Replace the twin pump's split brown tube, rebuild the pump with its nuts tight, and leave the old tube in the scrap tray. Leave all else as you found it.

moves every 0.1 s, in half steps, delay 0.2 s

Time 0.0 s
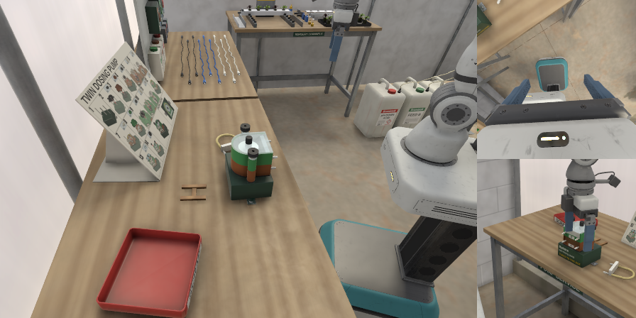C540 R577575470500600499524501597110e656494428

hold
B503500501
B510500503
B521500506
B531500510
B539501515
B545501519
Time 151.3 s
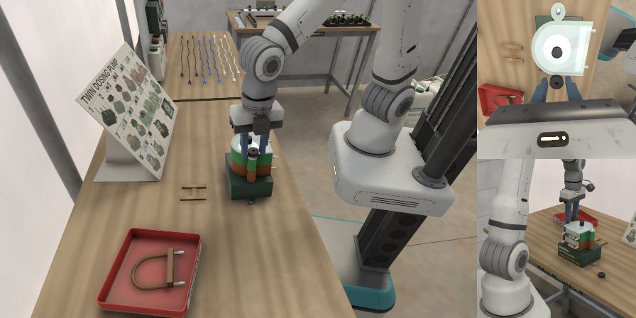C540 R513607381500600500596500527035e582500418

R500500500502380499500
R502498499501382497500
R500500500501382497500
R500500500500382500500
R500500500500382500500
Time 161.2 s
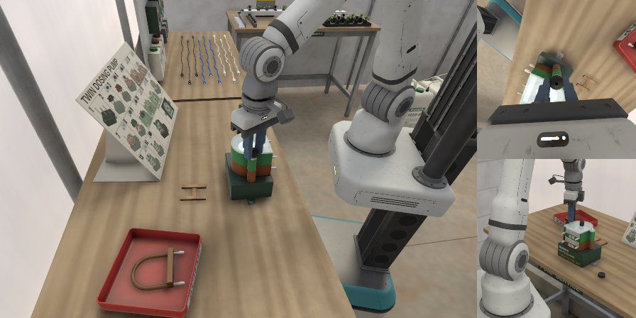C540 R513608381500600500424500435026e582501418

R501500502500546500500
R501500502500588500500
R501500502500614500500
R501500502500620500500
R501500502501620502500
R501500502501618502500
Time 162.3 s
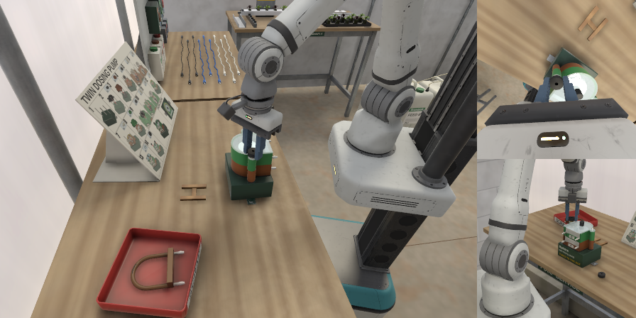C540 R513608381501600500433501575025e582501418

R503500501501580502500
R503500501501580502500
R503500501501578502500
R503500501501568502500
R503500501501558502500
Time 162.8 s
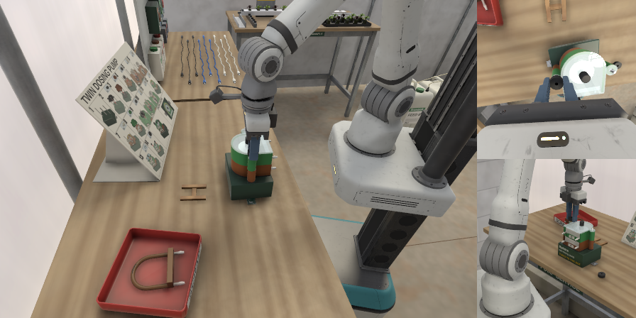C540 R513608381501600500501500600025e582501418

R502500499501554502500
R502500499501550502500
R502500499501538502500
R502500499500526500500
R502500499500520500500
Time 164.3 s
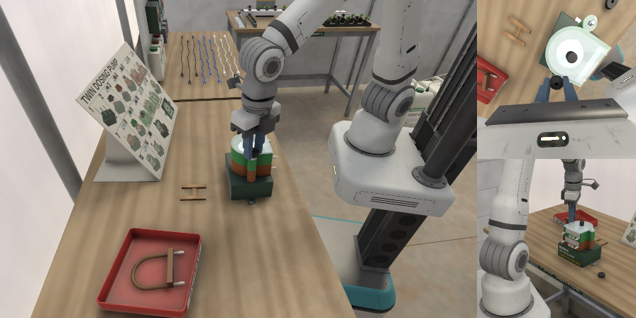C540 R513608381500600500574500567025e582501418

hold
hold
hold
R500500500500500500515
hold
hold
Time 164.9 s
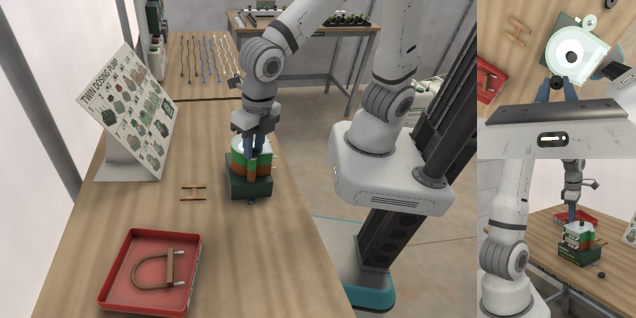C540 R513608381500600500574500567025e582501418

hold
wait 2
R500498500
R500486500
R500472500
R501456506500498500500
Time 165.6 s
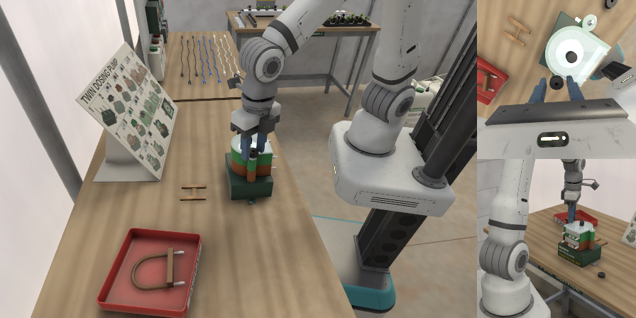C540 R513608381500600500574500567040e582501418

R502446517500496500500
R503444541500488500500
R503448568500478500500
R506462591500468500500
R508474604500462500500
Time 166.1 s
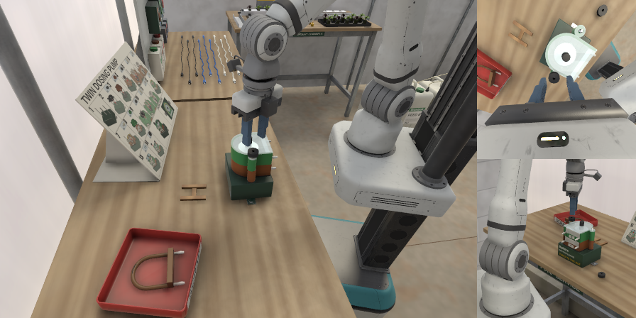C540 R513598384500600500573500568040e588498422

R507492606502460499500
R505506603502462499500
R506524596502464499500
R507538589502464499500
R506552578502464499500
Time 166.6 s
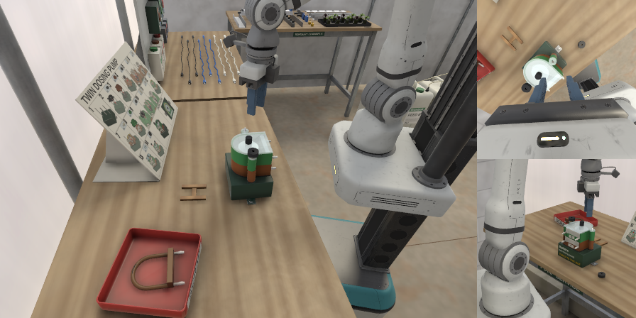C540 R515592410500600499546501589040e597496431

R505562567502466499500
R504572556500466500500
R504580547500464500500
R503590537500464500500
R503596528502464499500
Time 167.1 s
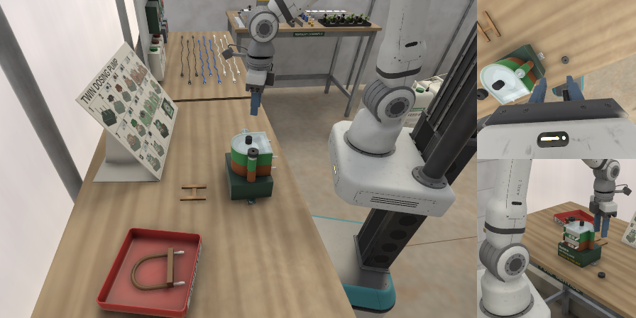C540 R516604428500600500520500598040e593496434

R503598519502466499500
R502594513501470502500
R501574506501482502500
R502548504500492500500
R501522502500498500500
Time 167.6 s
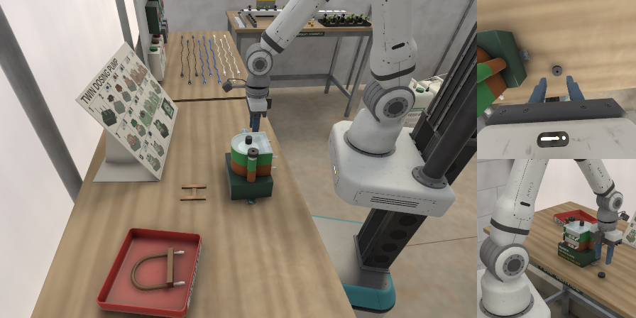C540 R516630436500600500487500599040e576501435

hold
R500500500
hold
hold
hold
R500506500
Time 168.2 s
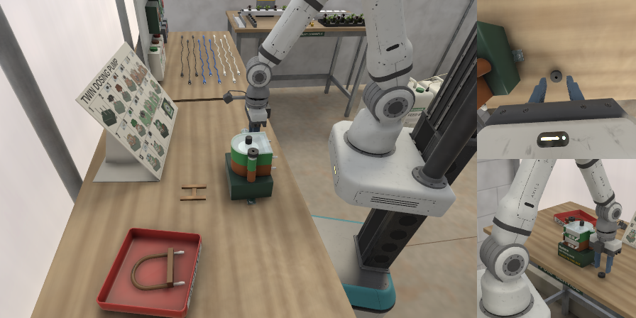C540 R516637436500600500483500599040e571503436

R500516500
R499528498
R499532498
R502526499
R500518500
hold
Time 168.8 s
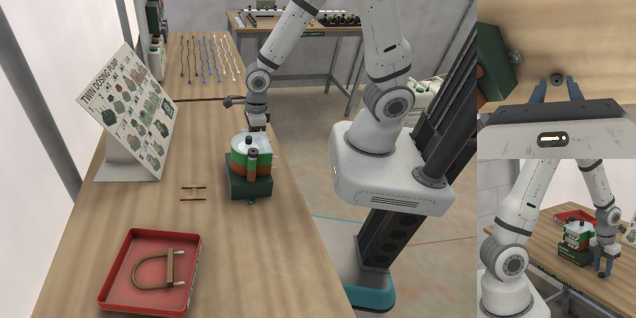C540 R516641436500600500483500599040e567505435

hold
hold
hold
R500500500500500500477
hold
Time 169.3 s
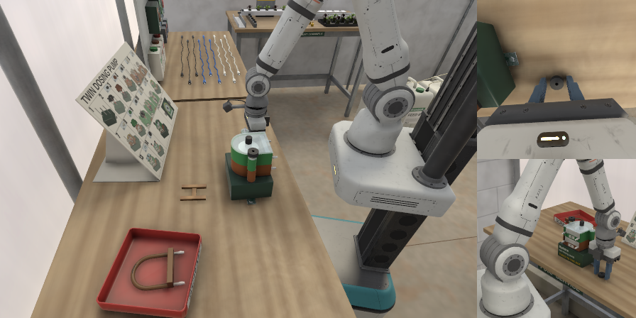C540 R516644436500600500483500599040e565506436

hold
hold
hold
hold
R500492500
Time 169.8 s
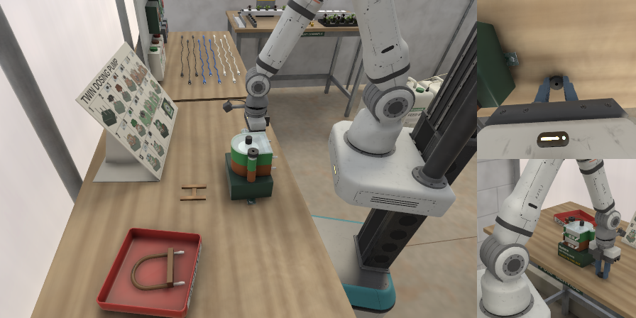C540 R516644436500600500483500599026e565507436

R500480500
R500462500500484500490
R502444499500454500500
R498432496500424500500
R497430495500404500500
R497434490502394499500
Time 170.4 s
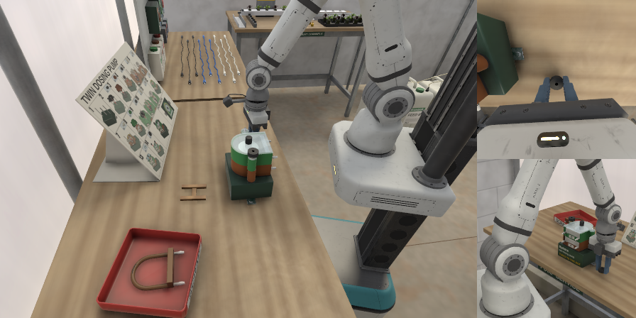C540 R516637436500600500470500595025e571503435

R496436488501390497500
R495436485501390497500
R494438483499390498500
R494438479500390500500
R493442472500390500500
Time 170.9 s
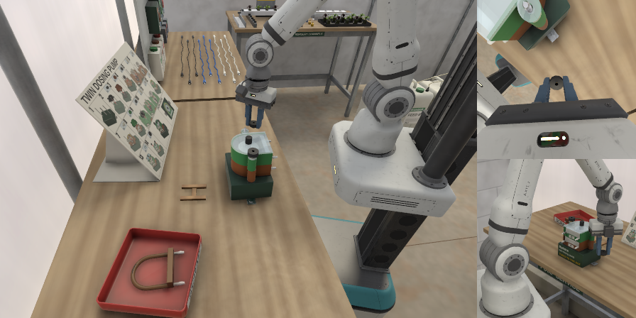C540 R516620434500600500406500534025e584499434

R492446466500390500500
R489450461499390498500
R486454455499390498500
R485462447500390500500
R485474443500392500500
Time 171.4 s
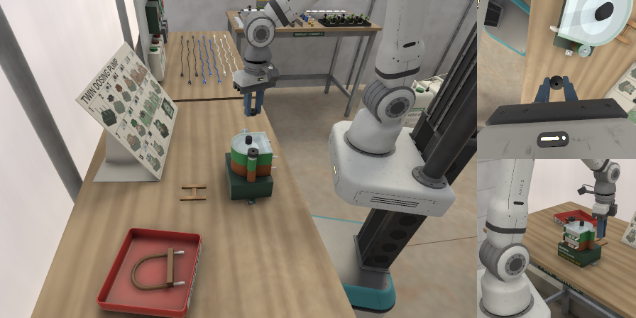C540 R514606427500600500414500450025e591497433

R484486437500396500500
R483500444499418498500
R488516459499452498500
R495526478498482501500
R498528492
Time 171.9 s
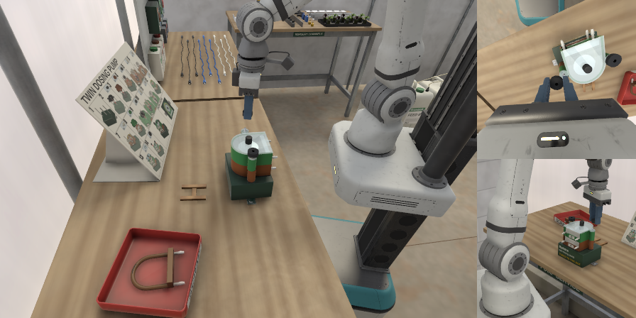C540 R510599412500600500496501400025e589497429

R501520497500500500500
R500510500
hold
hold
R500504500
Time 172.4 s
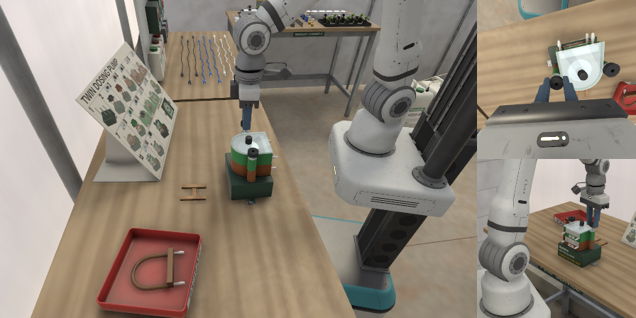C540 R509605409500600500504500400025e585498428

R500508500
R500512500
R500510500
hold
R500502500
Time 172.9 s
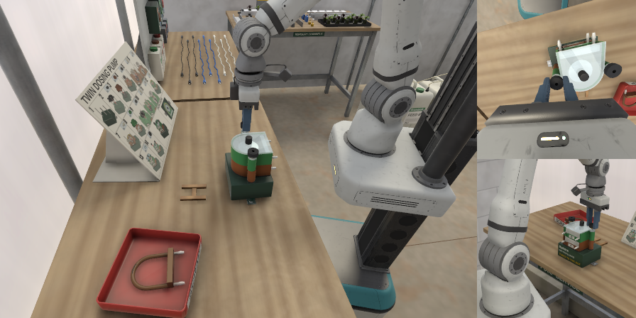C540 R509606409500600500504500400025e585499428

hold
hold
R500500500500546500500
R500502500501592502500
R500502500501616502500
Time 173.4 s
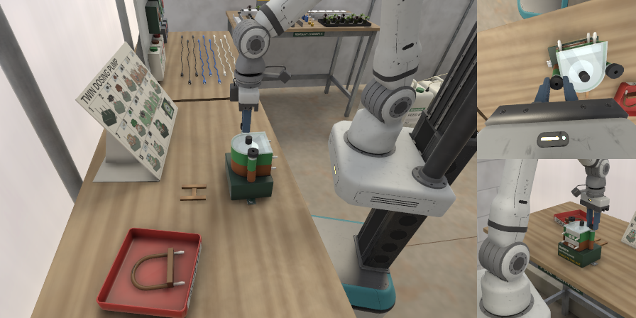C540 R509607409500600500504500400025e584499428

R501500502501618502500
R501500502501620502500
R501500502501620502500
R501500502501618502500
R502500504501618502500
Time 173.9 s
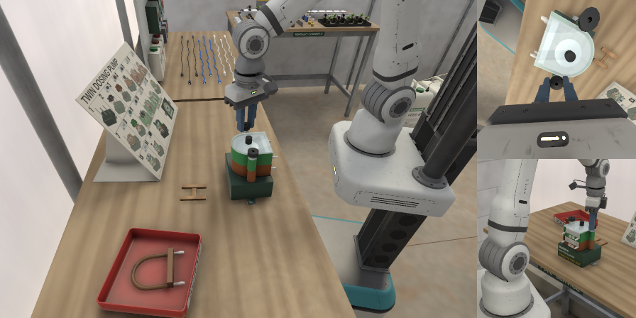C540 R509607408500600500416500446025e584499428

R504500503501618502500
R504500503501620502500
R504500503501620502500
R504500503501618502500
R505500502501618502500
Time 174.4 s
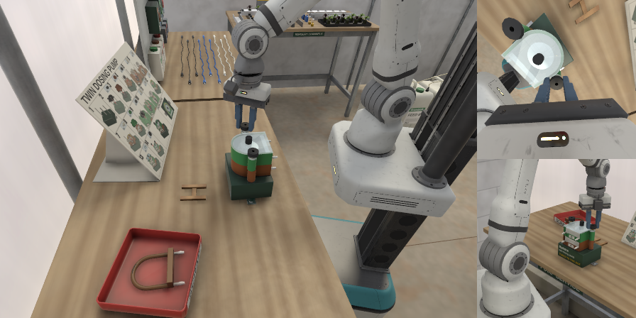C540 R508607408501600499411501546025e584499428

R505500502501620502500
R505500502501620502500
R505500502501618502500
R507500501501618502500
R506500499500618500500
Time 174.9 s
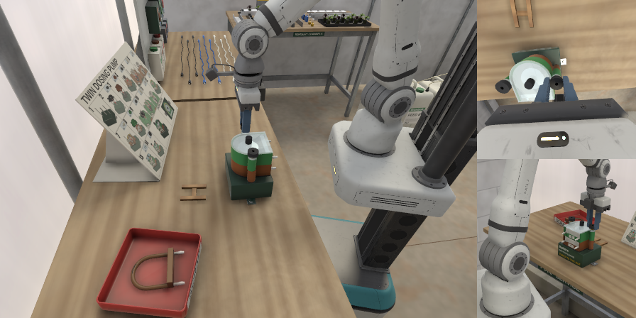C540 R508607409500600499496501600025e584499428

R506500499500620500500
R506500499500620500500
R506500499500618500500
R505500497500618500500
R505500497500618500500
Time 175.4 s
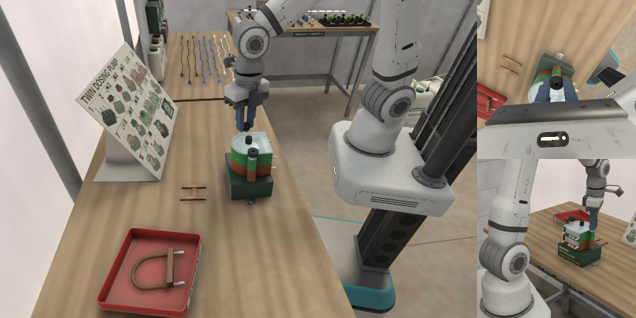C540 R508607409500600500584500554025e584499428

R504500498500618500500
R504500498500618500500
R504500498499620503500
R503500496499620503500
R501500497501612502500
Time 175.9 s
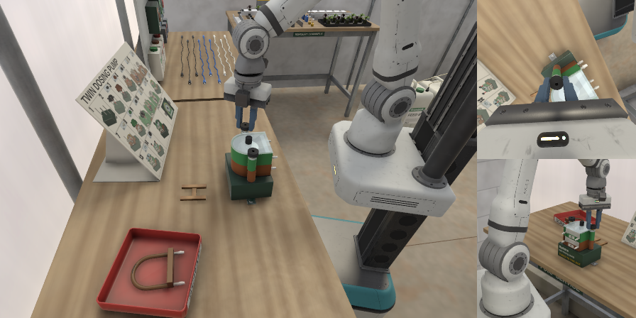C540 R508607409500600500593500464025e584499428

R502500499501572502500
hold
hold
R502500499501500502500
hold
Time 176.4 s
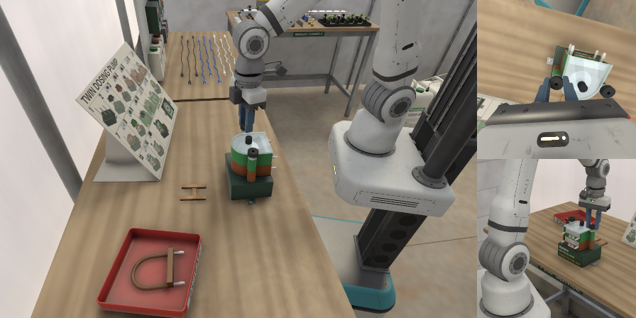C540 R509607409500600500544500410025e584499428

R502500499500500500510
hold
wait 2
R500500500501492502500
R500500500500454500500
R500500500500410500500
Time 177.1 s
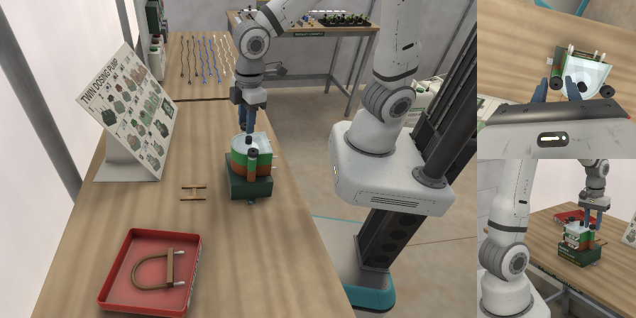C540 R509607409500600500544500410035e584499428

R498500501500386500500
R498500501500382500500
R500500500500382500500
R500500500502382499500
R500500500502382499500
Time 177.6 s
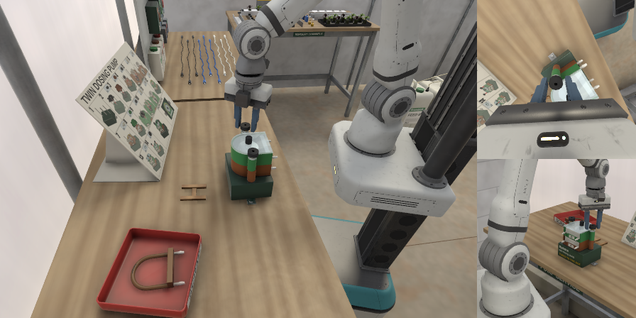C540 R509607409500600500596500472035e584499428

R500500500501382497500
R500500500499380498500
R500498500499380498500
R500498500500382500500
R500500500502382499500
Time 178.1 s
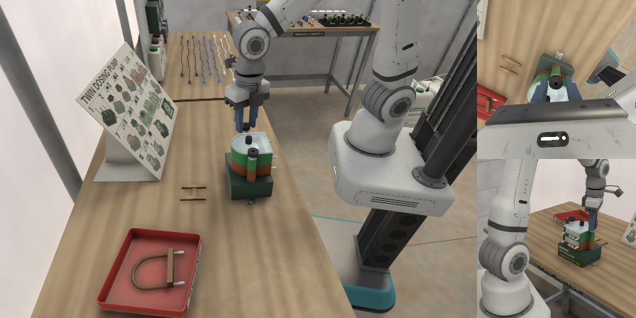C540 R509607409500600500579500561035e584499428

R500500500502382499500
R500500500500382500500
R500500500500382500500
R500500500502382499500
R500500500502380499500
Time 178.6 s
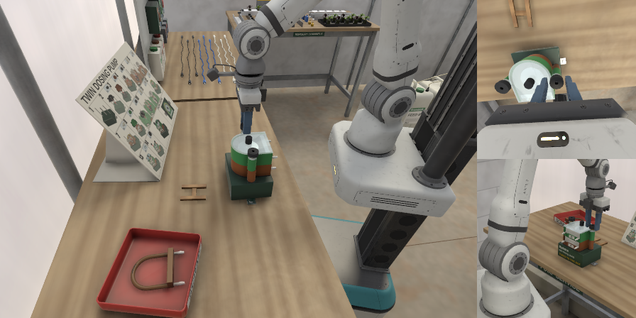C540 R509607409500600500477500597035e584499428

R500500500501380497500
R500498500499382498500
R500500500500382500500
R500500500500382500500
R500500500502382499500
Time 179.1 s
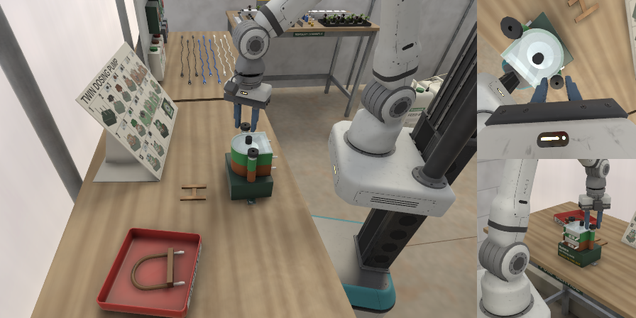C540 R508607409500600500404500528035e584499428

R500500500502382499500
R500500500500380500500
R500498500500380500500
R500498500500390500500
R500500500500428500500
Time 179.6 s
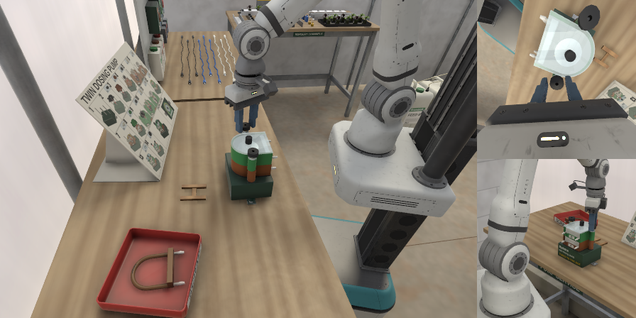C540 R509607409500600500428500431035e584499428

R500500500
hold
hold
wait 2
R500502500
hold
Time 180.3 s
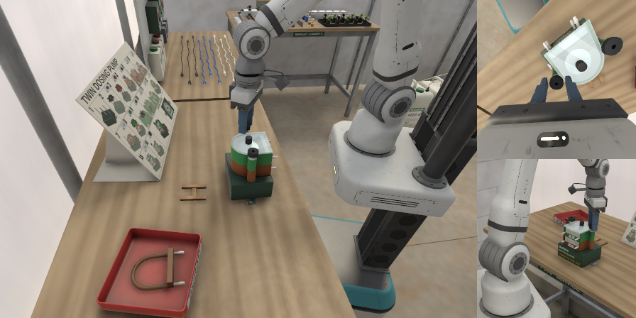C540 R508607409500600500462500407035e584499428

hold
hold
R500500500500500500482
hold
hold
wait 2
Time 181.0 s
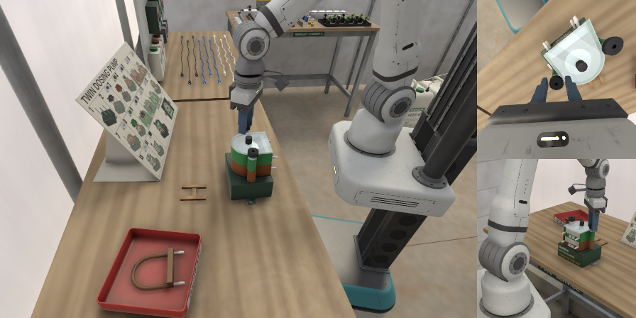C540 R508607409500600500462500407035e584499428

hold
R500498500500524500500
R500498500500568500500
R500498500500604500500
R500498500500616500500
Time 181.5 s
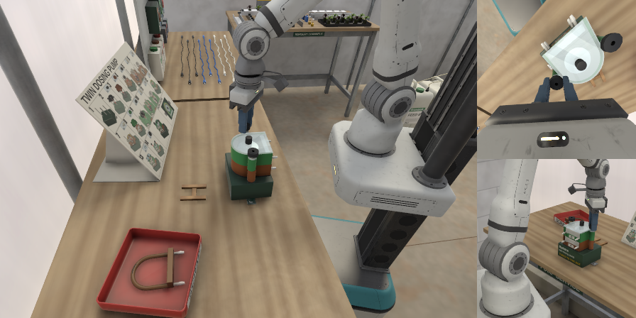C540 R508607409500600500457500410025e584499428

R500498500500618500500
R500498500500618500500
R500498500498620501500
R500498500499620503500
R500498500501618502500
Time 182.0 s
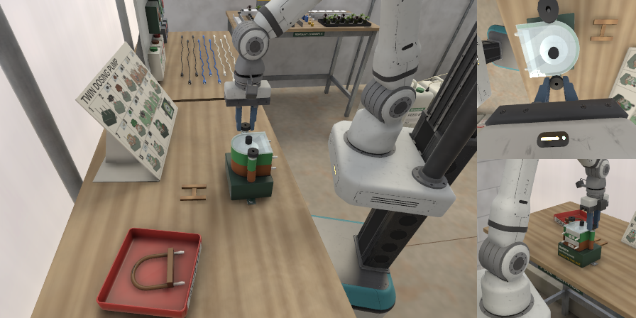C540 R508607409500600500401500485025e584499428

R500498500501618502500
R500498500501618502500
R500498500501618502500
R502498499501618502500
R502498499501620502500
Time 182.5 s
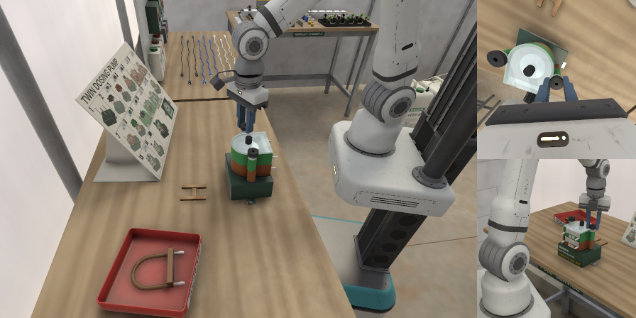C540 R508608409501600500437500578025e583499428

R502498499501620502500
R502498499501618502500
R502498499501618502500
R502498499501618502500
R502498499501620502500
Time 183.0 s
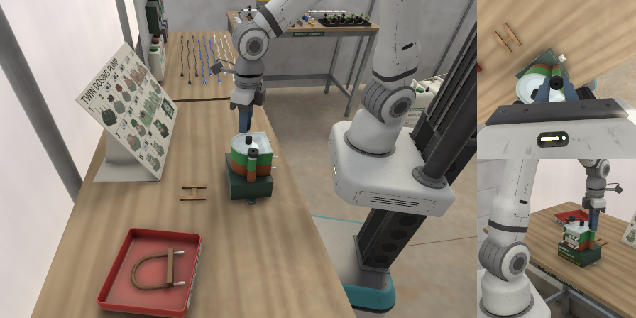C540 R508608409500600500536500593025e584499428

R502498499499620503500
R502498499499618503500
R502498499501618502500
R502498499501618502500
R500498500501618502500
